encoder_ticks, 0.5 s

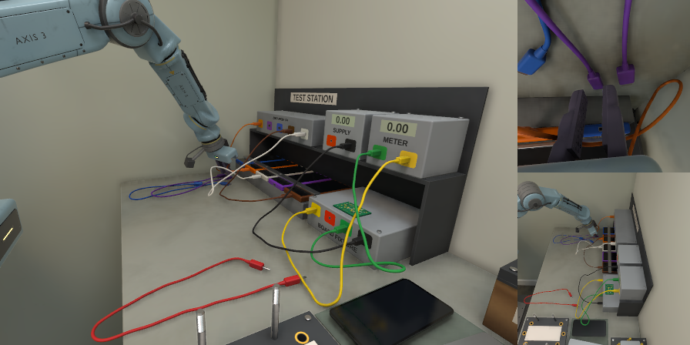R joints -25 62 16 74 -50 30 36, 664 370 32, 39 14 -91, -35 94 0, 17. Torso joints 575. Base. Camera 380 -433 275, 44 85 -28, 89 -45 2
1769,2754,2225,2889,1480,2391,2463,17,575,0,0,2048

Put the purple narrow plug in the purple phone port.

1766,2783,2221,2859,1481,2389,2460,17,575,0,0,2048
